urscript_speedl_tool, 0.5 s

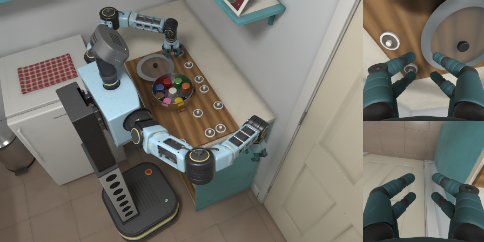R 267 1187 676, 9 99 6, -53 0 85, 26, tips 19 -21 131, 19 21 131, -19 21 131, -19 -21 131. L -95 1206 1333, -2 98 22, -100 0 -9, 26, tips 19 22 131, 19 -20 130, -19 -21 130, -19 20 130. Base. Camera 1337, -3 81 58, 100 4 0

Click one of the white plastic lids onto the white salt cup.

speedl(in_tool([0.000, 0.001, 0.000, 0.00, 0.00, 0.00]), a=5) # right
rq_move(195) # right
set_thumb([0.000, 0.000, 0.000]) # right
set_index([0.000, 0.000, 0.000]) # right
set_middle([0.000, 0.000, 0.000]) # right
set_ring([0.000, 0.000, 0.000]) # right
speedl(in_tool([-0.167, -0.060, 0.065, -0.18, 0.17, -1.00]), a=5) # left
rq_move(197) # left
set_thumb([0.000, 0.002, 0.003]) # left
set_index([0.000, -0.007, 0.003]) # left
set_middle([0.000, -0.008, 0.003]) # left
set_ring([0.000, 0.008, 0.003]) # left
set_base([0.000, 0.000, 0.000])
